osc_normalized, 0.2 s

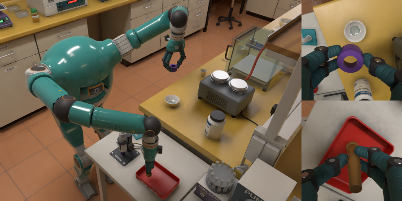R 641 -79 79, 0 1 -100, -68 74 0, 8, tips 0 -13 145, 12 12 146, -12 12 147. L 406 286 296, -1 0 -100, 24 97 0, 28, tips 0 23 145, 12 -22 146, -12 -23 146. Base. Camera 1100 -540 968, -55 54 -64, 68 73 3

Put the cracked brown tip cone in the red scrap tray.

[0.001, 0.000, -0.107, 0.000, 0.000, 0.000, 1.00, 0.000, 0.000, 0.000, 0.000, 0.000, 0.000, 0.000, 0.000, 0.000, 0.000, 0.000, 0.000, 0.000, 0.000, 0.000, 0.79, 0.000, 0.000, 0.000, 0.000, 0.000, 0.000, 0.000, 0.000, 0.000, 0.000, 0.000, 0.000]
